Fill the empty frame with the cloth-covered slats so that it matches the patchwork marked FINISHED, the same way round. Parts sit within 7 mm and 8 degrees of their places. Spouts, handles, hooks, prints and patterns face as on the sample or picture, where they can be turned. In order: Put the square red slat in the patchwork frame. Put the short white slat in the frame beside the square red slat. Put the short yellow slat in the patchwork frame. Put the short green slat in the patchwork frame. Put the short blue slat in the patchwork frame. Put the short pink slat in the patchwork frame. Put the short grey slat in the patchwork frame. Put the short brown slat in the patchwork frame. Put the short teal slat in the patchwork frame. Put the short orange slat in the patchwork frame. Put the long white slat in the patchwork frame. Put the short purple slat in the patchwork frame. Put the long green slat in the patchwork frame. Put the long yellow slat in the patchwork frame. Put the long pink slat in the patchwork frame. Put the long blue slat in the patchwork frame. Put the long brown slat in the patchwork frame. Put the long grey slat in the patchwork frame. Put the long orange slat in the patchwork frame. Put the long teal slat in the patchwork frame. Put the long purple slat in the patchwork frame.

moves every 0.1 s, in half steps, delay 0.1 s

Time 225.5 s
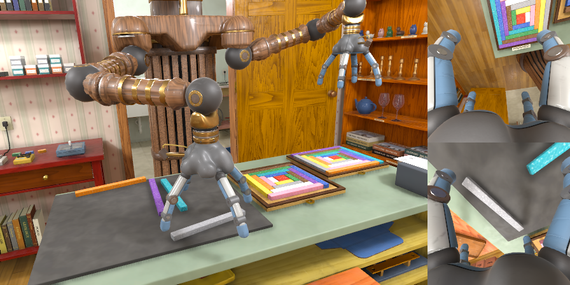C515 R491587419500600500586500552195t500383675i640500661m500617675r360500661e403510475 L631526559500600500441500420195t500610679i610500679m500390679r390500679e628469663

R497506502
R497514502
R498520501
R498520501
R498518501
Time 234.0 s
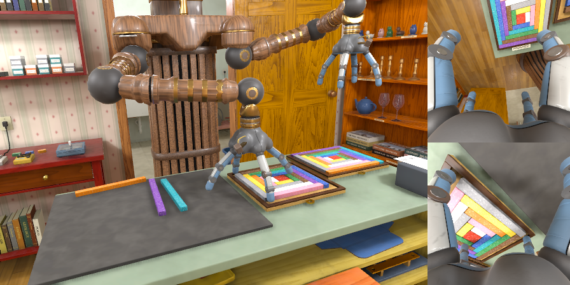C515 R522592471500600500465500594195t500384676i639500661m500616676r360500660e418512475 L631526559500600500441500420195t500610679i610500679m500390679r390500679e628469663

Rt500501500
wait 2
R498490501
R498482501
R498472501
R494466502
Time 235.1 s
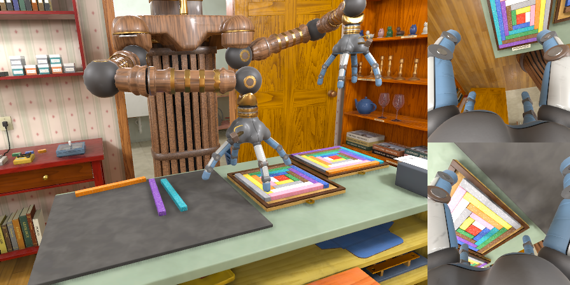C515 R520584471500600500467500595195t500385676i639500661m500615677r360500660e415507474 L631526559500600500441500420195t500610679i610500679m500390679r390500679e628469663

R411490512500530500500e423498504
R400494512500534500500e409498508
R391496513502536499500e399502515
R386498514503536501500e396508522
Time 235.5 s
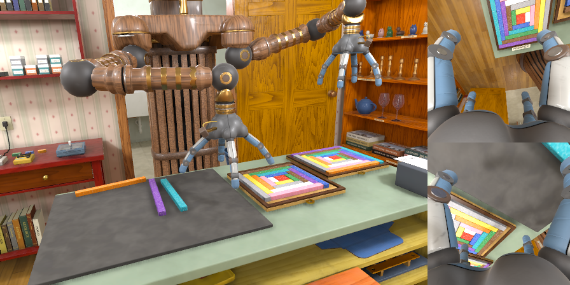C515 R501581473500600499489501599195t500385676i639500661m500615677r360500660e397507475 L630526559500600500441500420195t500610679i610500679m500390679r390500679e628469663

R386500514501538502500e400504527
R386500514501538502500e401504533
R386500514501536502500e399504539
R386500514503536501500e399502547
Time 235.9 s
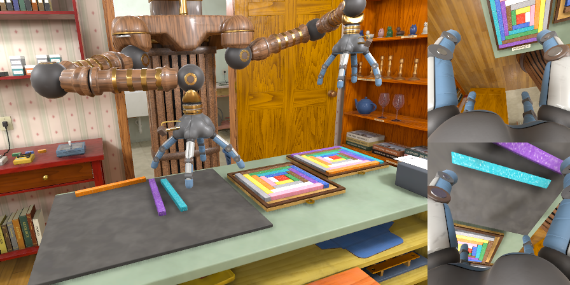C515 R477581476501600499517501598195t500385676i639500661m500615677r360500660e372508482 L631526559500600500441500420195t500610679i610500679m500390679r390500679e628469663

R385500515503536501500
R385500515501536502500
R386502514501538502500
R388504513501538502500e408498571
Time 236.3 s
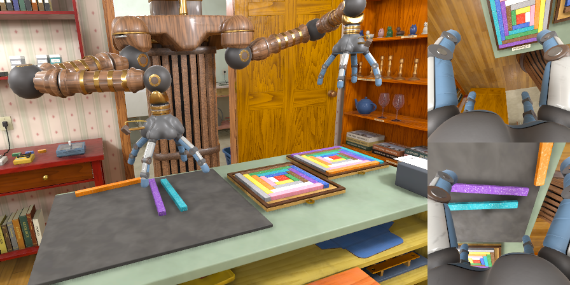C515 R453581479501600499544500590195t500385676i639500661m500615677r360500660e349509494 L630526559500600500441500420195t500610679i610500679m500390679r390500679e628469663

R391506513501536502500
R395508513501536502500
R405514513501536502500
R416516511501536502500
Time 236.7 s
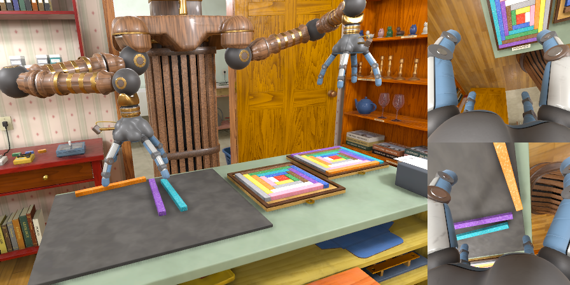C515 R429583481501600500568500574195t500385676i639500661m500615677r360500660e329509512 L630526559500600500441500420195t500610679i610500679m500390679r390500679e628469663

R431518508501534502500
R442518507501528502500
R457516507501522502500
R467512505500516500500
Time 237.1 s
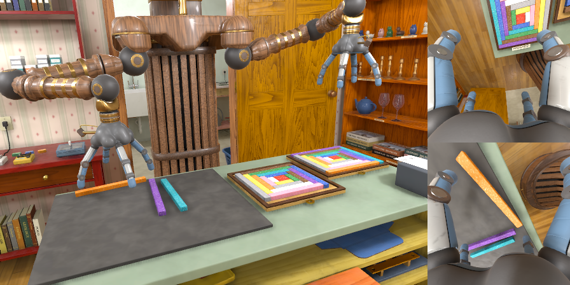C515 R413587483500600500584500554195t500385676i639500661m500615677r360500660e318512526 L630526559500600500441500420195t500610679i610500679m500390679r390500679e628469662

R481506503498510501500
R488502503498506501500e499492503
hold
hold
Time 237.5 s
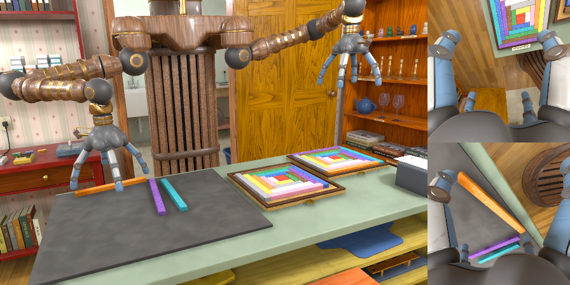C515 R408588484500600500589500546195t500385676i639500661m500615677r360500660e315513531 L630526559500600500441500420195t500610679i610500679m500390679r390500679e628469662

R498500501
R498500501
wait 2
R501500502
hold
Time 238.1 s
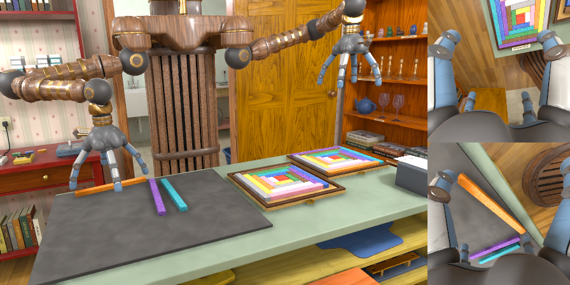C515 R408589483500600500589500546195t500385676i639500661m500615677r360500660e315513531 L630526559500600500441500420195t500610679i610500679m500390679r390500679e628469662

R499500503
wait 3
Rt500499499m500501499
Rt500493496i501500500m500507496
Rt500485490i500499500m500516491r501500501
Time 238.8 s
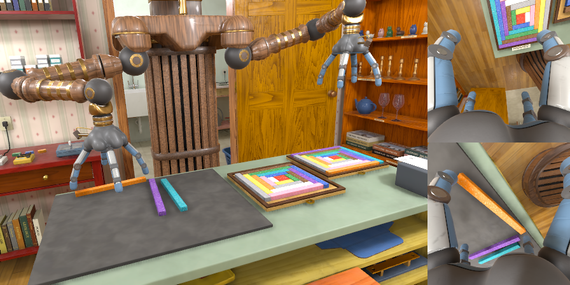C515 R408589484500600500589500546195t500385676i639500661m500615677r360500660e315513531 L630526559500600500441500420195t500610679i610500679m500390679r390500679e628469662

Rt500482486m500520487r502500501
Rt500485488i499500501m500517489
hold
Rt500497497
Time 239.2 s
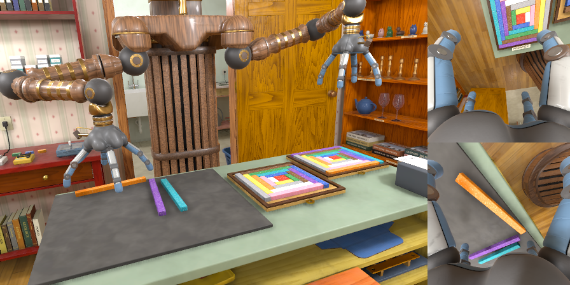C515 R408589484500600500589500546195t500366662i639500661m500634665r362500661e315513531 L630526559500600500441500420195t500610679i610500679m500390679r390500679e628469662

Ri499500500
Rm500500499
R498504501t500507506i494500503m500494502r506500503
R498514501t500506505
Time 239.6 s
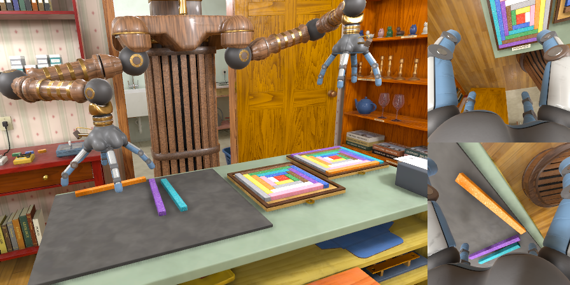C515 R408589484500600500589500546195t500363659i637500662m500638662r362500662e315513531 L630526559500600500441500420195t500610679i610500679m500390679r390500679e628469662

R498520501t500505504i494500502m500495502r506500502
R498522501t500504503i495500502m500495503r505500503
R498520501500500500500t500500499i501500500m500499501r501500501
R498514501t500506503i492500505m500489505r510500505
